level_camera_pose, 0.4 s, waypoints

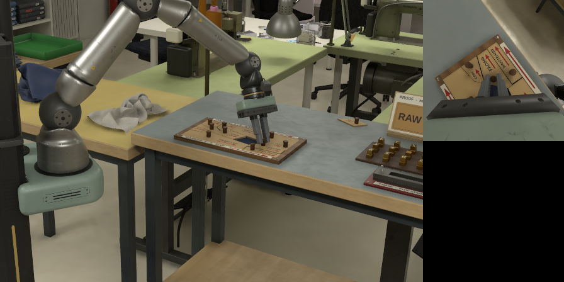R 166 735 1866, 21 90 -39, -88 0 -48, 13. Base. Camera 768, 1 37 93, 100 -2 0
R541684717521590461412500452013 B500500500

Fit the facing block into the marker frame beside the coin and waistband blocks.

R542684716521590461412500452000
